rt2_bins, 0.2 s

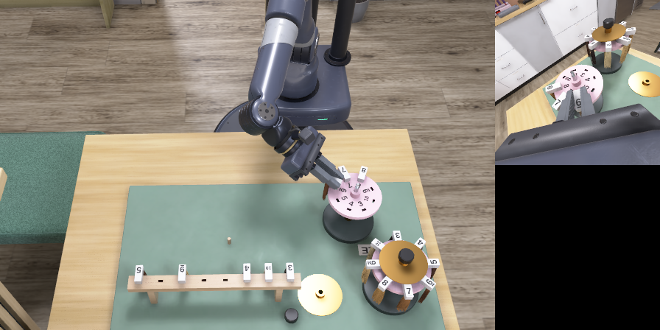R 607 43 158, 36 76 -55, 90 -43 -1, 14. Base. Camera 1304 -160 1144, -60 1 -80, 1 100 0

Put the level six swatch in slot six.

0 127 128 126 128 128 128 234 128 128 128
